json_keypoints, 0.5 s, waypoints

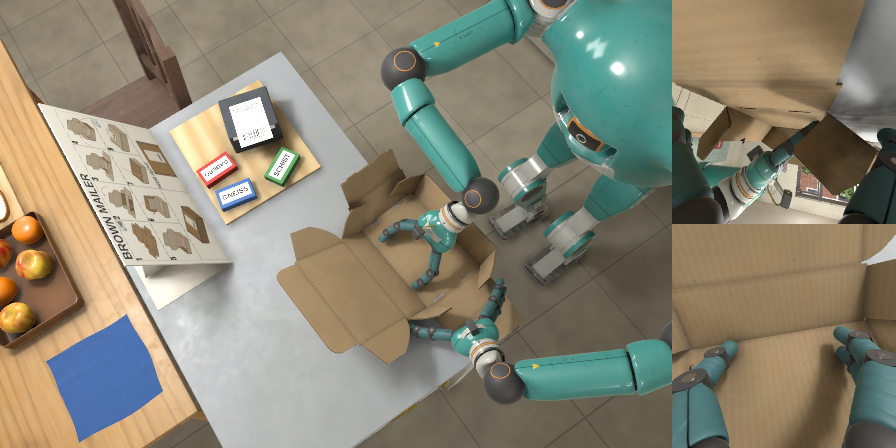R 607 -5 801, 70 -8 -71, -7 -100 4, 109, tips 0 -61 146, 12 62 147, -12 67 145. L 575 134 807, -19 -77 -61, 98 -18 -9, 126, tips 0 102 126, 12 -102 129, -12 -102 129. Base. Camera 850 293 2018, -13 -34 -93, -84 54 -8
{"right": {"points": [523.5, 4.8, 886.3, 611.3, 59.7, 797.8, 602.6, -68.8, 803.4], "thumb": [0.0, -61.2, 145.8], "index": [11.5, 62.0, 147.0], "middle": [-11.5, 67.4, 144.8]}, "left": {"points": [598.4, 226.0, 880.5, 646.6, 120.8, 800.8, 503.5, 146.9, 813.7], "thumb": [0.0, 102.1, 125.7], "index": [11.5, -102.3, 128.8], "middle": [-11.5, -102.4, 128.8]}, "base": [0.0, 0.0, 0.000]}

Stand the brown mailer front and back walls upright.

{"right": {"points": [524.1, 4.8, 872.3, 610.0, 58.1, 781.4, 600.8, -69.2, 787.9], "thumb": [0.0, -62.8, 146.1], "index": [11.5, 61.5, 147.0], "middle": [-11.5, 61.7, 146.9]}, "left": {"points": [556.0, 202.4, 869.6, 620.2, 95.8, 804.3, 475.8, 115.2, 794.1], "thumb": [0.0, 102.6, 125.2], "index": [11.5, -101.6, 128.5], "middle": [-11.5, -101.7, 128.5]}, "base": [0.0, -0.2, 0.000]}
